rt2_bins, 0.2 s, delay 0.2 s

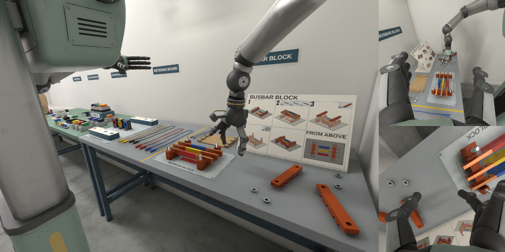R 400 -284 124, -1 10 -100, 46 89 8, 76, tips 0 -53 145, 23 103 129, 0 41 147, -23 103 129. L 388 192 448, 14 -98 -15, -98 -12 -14, 126, tips 0 76 145, 23 -74 147, 0 -74 147, -23 -74 147. Base. Camera -150 -531 387, 75 60 -29, 61 -79 -7

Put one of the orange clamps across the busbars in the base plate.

0 129 90 126 127 132 156 149 128 132 128 128 128 128 128 128 128 128 128 128 128 128 128 128 128 128 0 128 128 128 128 128 128 128 128 128 128 128 128 128 128 128
